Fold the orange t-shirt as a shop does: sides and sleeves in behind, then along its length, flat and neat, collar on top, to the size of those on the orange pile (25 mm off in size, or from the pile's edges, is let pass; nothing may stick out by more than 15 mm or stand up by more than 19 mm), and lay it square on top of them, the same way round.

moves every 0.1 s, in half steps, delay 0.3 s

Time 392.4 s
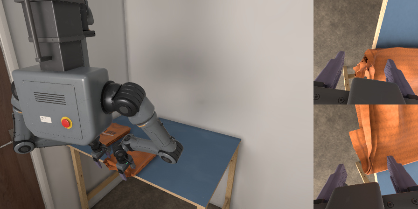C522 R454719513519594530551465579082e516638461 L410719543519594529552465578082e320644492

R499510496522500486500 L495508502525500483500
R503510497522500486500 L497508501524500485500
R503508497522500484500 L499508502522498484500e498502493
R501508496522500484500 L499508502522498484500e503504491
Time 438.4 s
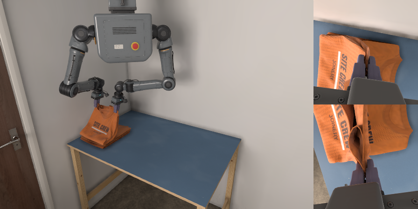C522 R418665629477597508555507583008e520603617 L371665660476597508554506584008e360597570

R480498472499498501500 L478500466499498501500 B511491492
R483498472499496501500 L480500469499498501500 B510491493
R487500474 L484500471500496500500 B509492494
R487500480 L484500474 B508493495
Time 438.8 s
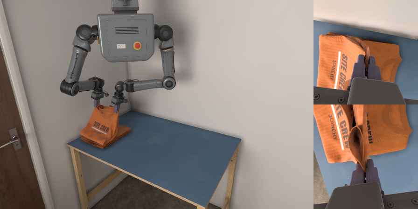C522 R418665630476597508555507583008e521603623 L371665661476597508555507583008e362594570

R486500480500498500500 L482500478 B507494495
R492500486 L489500483500498500500 B506495496
R495500491 L495500489 B504496497
hold
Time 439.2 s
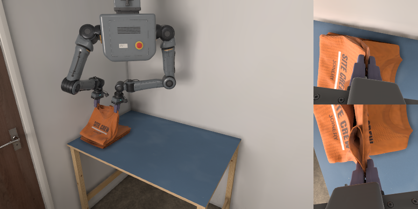C522 R418665630476597507555507583008e521603627 L371665660476597508555506583008e364592570

L499500499
hold
hold
hold
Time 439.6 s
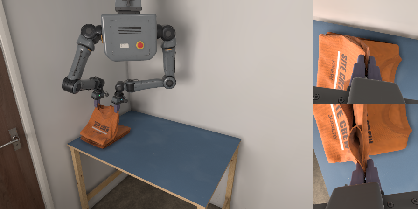C522 R418665630477597508555507583008e521603628 L371665661476597508554506584008e365591570

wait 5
R501500504499500501500 L501500504499500501500
R504502510497498503500 L504502507496500501500
R507504516494498503500 L508504514494500503500
R511506517493498504500 L511508517491500503500
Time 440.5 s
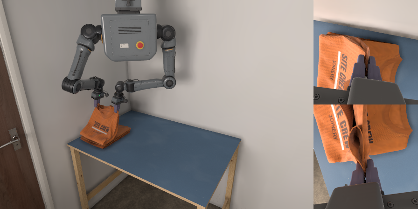C522 R418665630476597507555507583008e521603627 L371665661476597508554507584008e365592571

R511508520493500504500 L510508519490498504500
R514510520491500503500 L512510519491498503500
R512512521491498503500 L510510519493500504500
R512514519493498504500 L511512517493500504500
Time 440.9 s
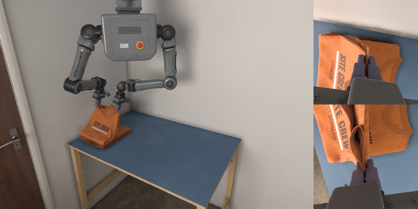C522 R420666634474596502554513583008e524603620 L373667664474597502554513583008e366595578

R511514520493500504500 L511514517491498503500
R512514519493500501500 L512516519491498503500
R512516519491498503500 L511516517493498504500
R510518519493498504500 L510516516493500504500
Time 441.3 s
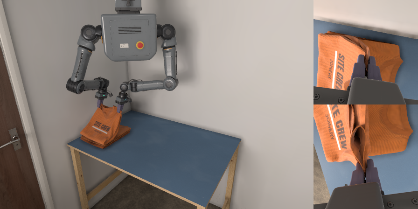C522 R423669638471596496553519583008e523603612 L376670668472596496553519583008e367597586

R508514511494500503500 L508514511494500503500
R506508509 L506510509496498501500
R503504503499500501500 L501504504
R501502501
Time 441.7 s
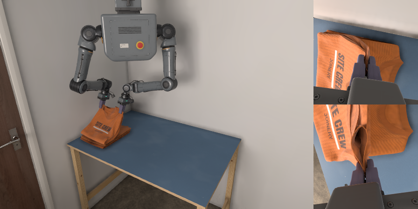C522 R425673642469595490551525582008e520602608 L378673672469595491552525582008e368599593

hold
hold
hold
hold
hold
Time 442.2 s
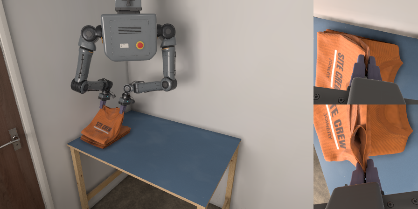C522 R426674642469594490551526582008e520602607 L378674672469594490551526582008e369599594

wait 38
R500502500 L500502500
R500512500e497514500 L500512500e500514500
R500528500e497530500 L500528500e500530500
R500542500e499540501 L500542500e500540500
R500548500e499542504 L500548500e500542503
R501548501e500542503 L500548500e500542503
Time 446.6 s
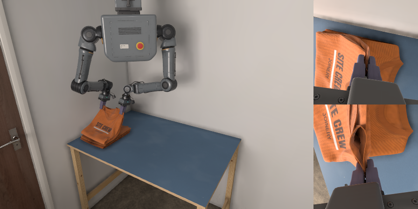C522 R426677642469595490551526582008e520606608 L378677672469594490551526582008e369602594

R500540500e499540499 L501540501e500540500
R500526500e497538494 L500526500e501538496
hold
hold
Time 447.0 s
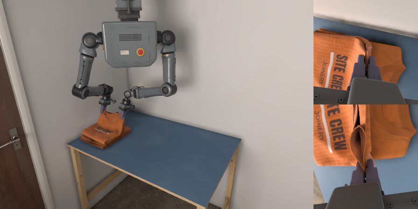C522 R426687643469594490551526582008e520615608 L378687672469594490551526582008e369612595

R500500500
hold
hold
hold
